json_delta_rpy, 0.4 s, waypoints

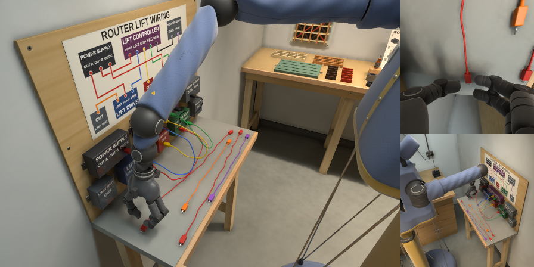R 724 279 41, 2 21 -98, -100 7 -1, 24, tips 0 -24 159, 15 23 160, -15 23 160. Base. Camera 335 681 768, 33 -74 -58, -91 -40 0

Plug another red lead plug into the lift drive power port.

{"arm": {"position": {"x": -2.1, "y": -3.5, "z": -37.2}, "rotation": {"roll": -0.3, "pitch": 0.0, "yaw": 5.0}, "thumb": {"thumb_x": 0.0, "thumb_y": -0.5, "thumb_z": 0.0}, "index": {"index_x": 0.0, "index_y": -0.1, "index_z": 0.1}, "middle": {"middle_x": 0.0, "middle_y": 0.1, "middle_z": 0.1}}}
